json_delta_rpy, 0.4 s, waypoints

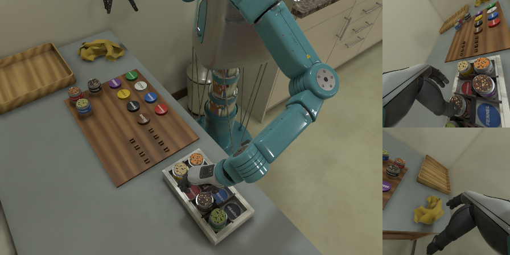R 428 -228 210, 0 0 -100, 100 0 0, 96, tips 15 -12 123, 21 106 124, 4 106 125. L 197 594 113, 0 0 -100, -96 27 0, 58, tips 15 -9 124, 21 -83 125, 4 -83 125. Base. Camera 266 938 841, -7 -61 -79, -99 12 0

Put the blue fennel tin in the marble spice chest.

{"right": {"position": {"x": 0.1, "y": 0.0, "z": -0.1}}, "left": {"position": {"x": 110.6, "y": -117.7, "z": 22.2}, "rotation": {"roll": -0.1, "pitch": 0.0, "yaw": 0.0}, "grip": 0.60, "thumb": {"thumb_x": 0.3, "thumb_y": -0.3, "thumb_z": 0.0}, "index": {"index_x": 0.0, "index_y": -0.3, "index_z": 0.0}, "middle": {"middle_x": 0.0, "middle_y": -0.3, "middle_z": 0.0}}, "base": {"forward": -0.2, "left": 0.1, "turn_left": 0.0}}
